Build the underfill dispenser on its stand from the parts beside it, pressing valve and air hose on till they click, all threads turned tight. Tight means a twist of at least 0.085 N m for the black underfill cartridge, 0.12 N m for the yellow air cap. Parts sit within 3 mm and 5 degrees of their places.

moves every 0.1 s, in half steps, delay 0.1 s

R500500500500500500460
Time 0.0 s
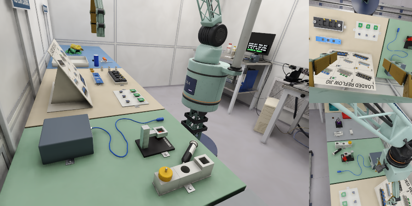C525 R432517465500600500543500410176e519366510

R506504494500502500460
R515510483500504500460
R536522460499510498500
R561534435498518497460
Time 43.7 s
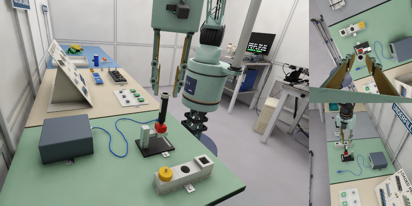C525 R512539371501600499400501499049e551380454

R504486424500424500500
R506522420501414502500
R506546423498410501500
R505548430498410501500
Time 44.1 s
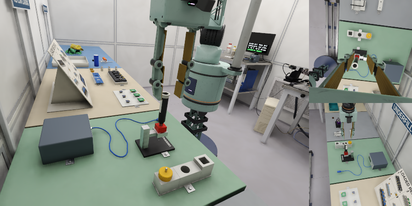C525 R513541355501600501417501445056e551389444

R504548438496410500500
R504552438496410500500
R502556444497412502500
R502560444497412502500
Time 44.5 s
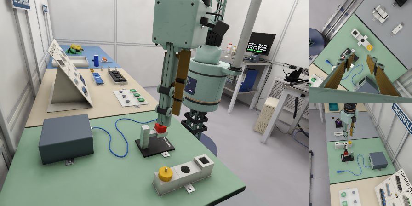C525 R513551343500600501467501406056e550401433

R505566445496412500500
R503572446497412499500
R503574453497424502500
R502566466497444502500
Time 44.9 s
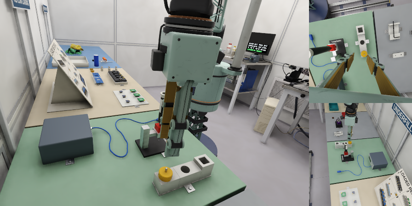C525 R514565332500600502527502404056e549414423

R503548482496466500500
R499530491496482500500
R501514497
hold
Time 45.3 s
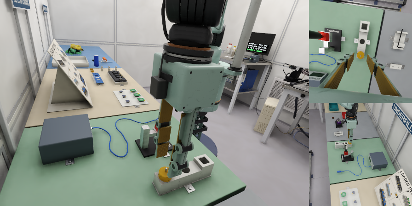C525 R515572329500600500543500410056e548419419

hold
R500500500500500500500
hold
hold
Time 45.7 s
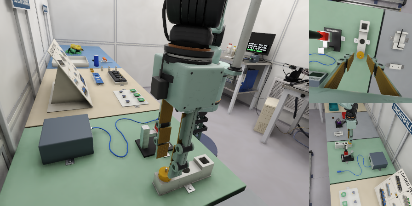C525 R515572329500600500543500410056e548419419

R500504500
R498514501
R499528503
R499542503
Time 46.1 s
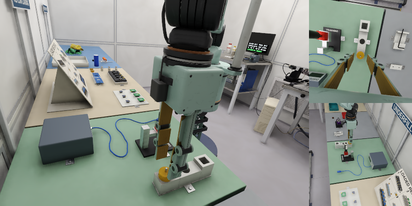C525 R514575330500600500543500410056e548420419

R500540500
R499528498
R500510500
R500504500
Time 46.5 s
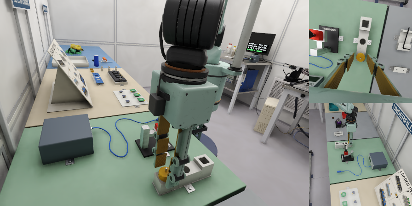C525 R514581330500600500543500410056e547424417

hold
R500500500500500500475
hold
hold
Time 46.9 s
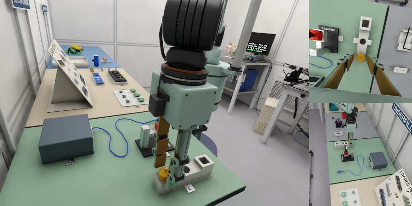C525 R514581330500600500543500410046e547424417

hold
hold
hold
R500500500500500500495
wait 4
R500486500
R500468500500496500500
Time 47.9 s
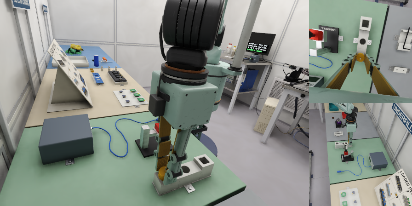C525 R514581330500600500543500410035e547423417

R500440507500476500500
R499424513500452500500
R499414524502432499500
R499418532502422499500
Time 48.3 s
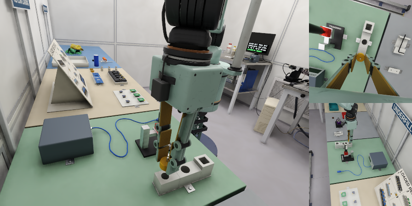C525 R514568331499600499563499422035e549413423

R497428537502418499500
R498434542503418501500
R497442544503416501500
R498446546504416500500
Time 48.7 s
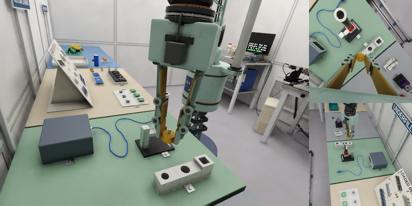C525 R514554339499600498596500470035e550401433

R498450549504418500500
R496454550503418501500
R497456554503418501500
R497456559503418501500
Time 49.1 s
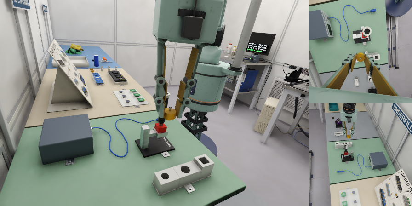C525 R513544349499600498595501530035e551391442

R496458564503418501500
R496460571503420501500
R497470573504428500500
R496486569504442500500
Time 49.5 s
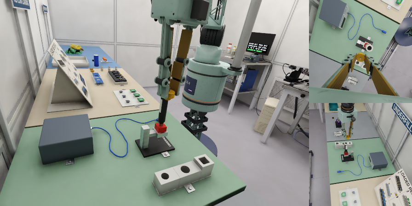C525 R512535363499600498563502577035e553380453

R495502553504460500500
R498510530503478498500
R499512510502490499500
hold
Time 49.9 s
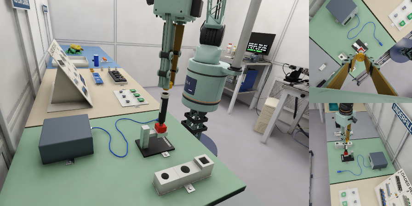C525 R512535373500600499542501591035e552378457

R500502500
R500498500501500502500
hold
hold
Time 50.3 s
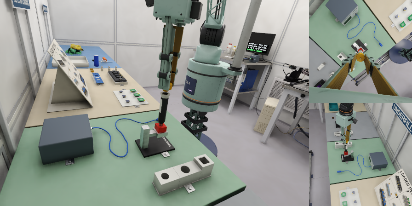C525 R512536373500600500541500591035e552378457

hold
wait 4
R500504500
R502508499
R502512499
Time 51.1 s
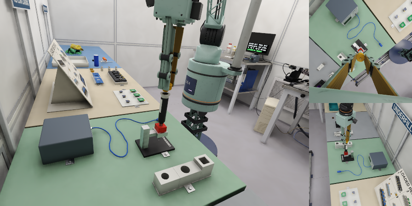C525 R512537373500600500541500591035e552378456

R500514500
R500514500
R500514500
R501508502
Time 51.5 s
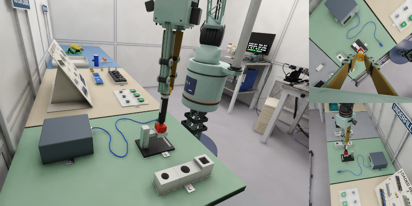C525 R512539372500600500541500591035e551380455

hold
R500502500
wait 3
R500502500499504498500
R500502500499528498500
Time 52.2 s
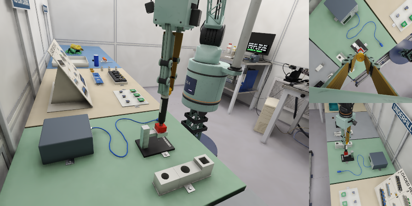C525 R512540373500600500541500591035e551380455

R500502500500554500500
R500502500500574500500
R500502500500582500500
R500502500499586498500
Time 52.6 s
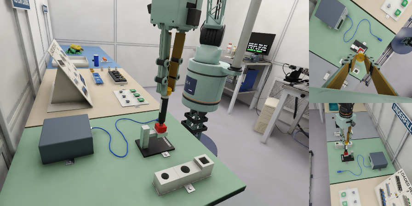C525 R512540373500600500574500568035e551380455

R500502500500586500500
R500502500502586499500
R500502500502586499500
R500502500499586498500
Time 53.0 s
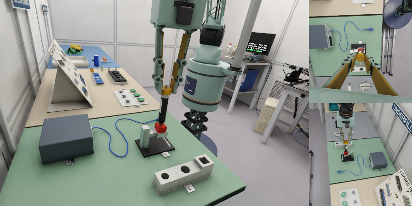C525 R512540372500600500599500512035e551380455

R500502500500586500500
R500502500500586500500
R500502500501588497500
R500502500499588498500
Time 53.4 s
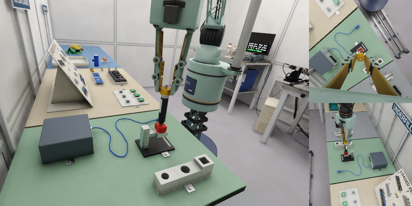C525 R512540373500600500587500452035e551380455

R500502500499586498500
R502502499500586500500
R500502500499586498500
R500502500499586498500
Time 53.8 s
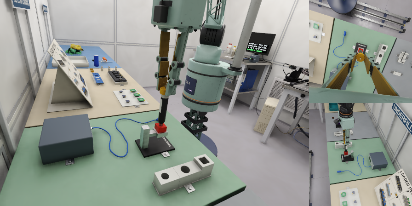C525 R512540373500600500543500409035e551380455

R500502500499586498500
R502502499499586498500
R500502500499586498500
R500502500499582498500
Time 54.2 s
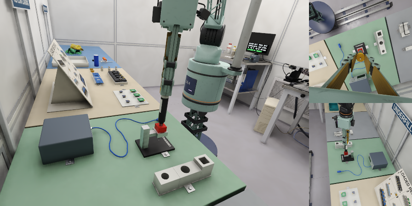C525 R512540373500600500482500402035e551380454

R500502500499574498500
R502502499500558500500
R500502500500542500500
R500502500500528500500
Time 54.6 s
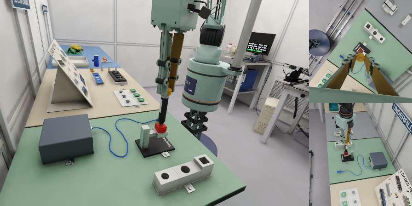C525 R512540373500600500440500420035e551380454

R500502500500522500500
hold
R500500500500508500500
hold
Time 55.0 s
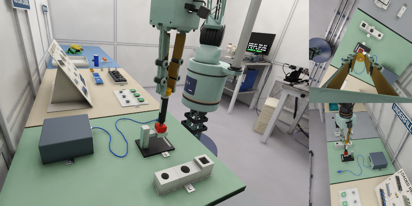C525 R512540372500600500432500427035e551380454

hold
R500500500500504500513
hold
hold
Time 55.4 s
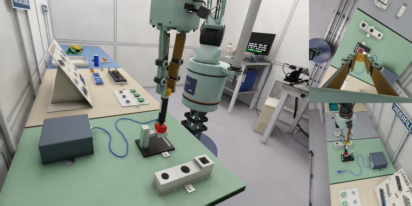C525 R512540372500600500431500428038e551380455

hold
R500496500
R500484500
R495466508502496499488
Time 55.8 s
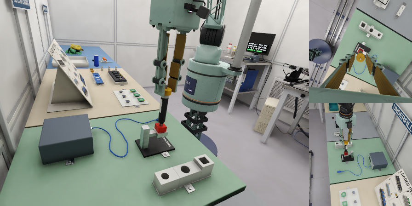C525 R512540373500600500430500428048e551379455

R487442527501488494500
R477442553502478489500
R478476585504464483500
R486524597505454478500
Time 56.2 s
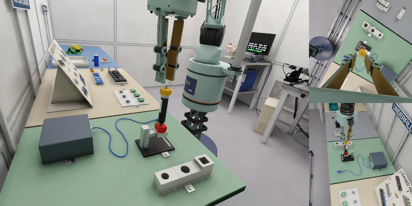C525 R509529380505600501439503421036e549374464

R496560595506448475500
R501576584504444473500
R504590573502442470500
R504596566500442469500
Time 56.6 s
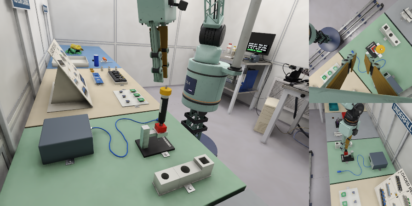C525 R508541398520598507474512404036e537379463

R504604554496442467500
R506608546493444467500
R505614537492448469500
R504610528490456473500
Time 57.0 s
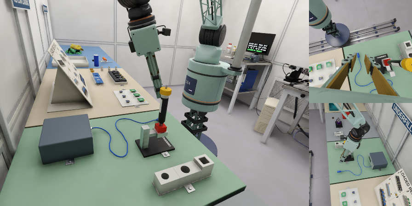C525 R509563409538591515517509402036e521396454

R505590518493470481500
R500568512494482487500
R500540504497490495500
R499522503497494499500
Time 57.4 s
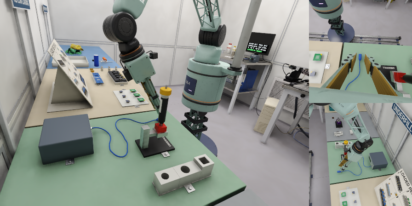C525 R510580413547586519537501407036e512410447

R501506502
hold
hold
R502502499
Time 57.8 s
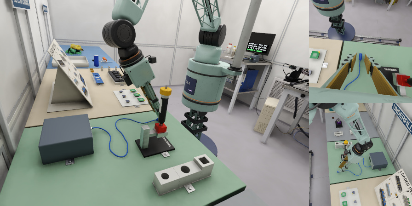C525 R510582413547586519539500408036e512410447

R502510499
R504518500500498500500
R508532502500496500500
R511542502500494500500
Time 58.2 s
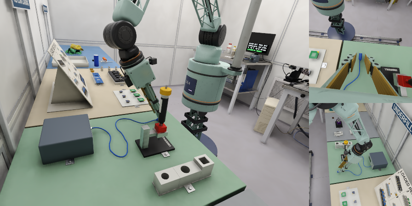C525 R510584413546586520540500408036e511412445

R508536502
R504520502
R501508502
hold
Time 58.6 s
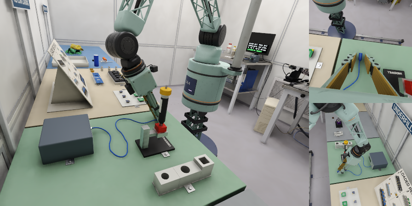C525 R512591414546586521542500409036e511416443

hold
R500500500498500501490
R500500500498500501490
R500500500500500500490
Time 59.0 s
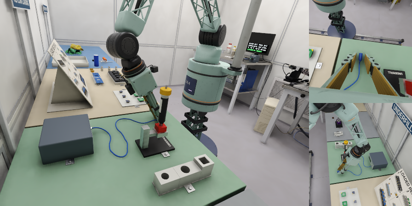C525 R512591414545587520542500409036e511415443

hold
R500500500500500500474
R500500500
hold
